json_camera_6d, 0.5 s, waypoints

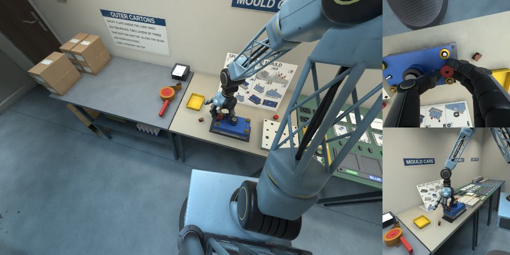R 175 -73 865, -1 52 86, -86 -44 26, 21, tips 0 -22 175, 30 11 177, 0 23 177, -30 118 163. Base. Camera 788, 0 -52 -86
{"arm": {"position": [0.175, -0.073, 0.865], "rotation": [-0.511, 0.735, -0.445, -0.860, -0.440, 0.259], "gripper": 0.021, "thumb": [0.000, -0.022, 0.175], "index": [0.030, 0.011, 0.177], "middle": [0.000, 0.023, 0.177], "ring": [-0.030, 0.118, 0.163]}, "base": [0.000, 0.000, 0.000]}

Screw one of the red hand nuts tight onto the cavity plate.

{"arm": {"position": [0.177, -0.072, 0.864], "rotation": [-0.740, 0.573, -0.353, -0.673, -0.635, 0.380], "gripper": 0.006, "thumb": [0.000, 0.008, 0.160], "index": [0.030, -0.010, 0.167], "middle": [0.000, -0.002, 0.168], "ring": [-0.030, 0.109, 0.170]}, "base": [0.000, 0.000, 0.000]}
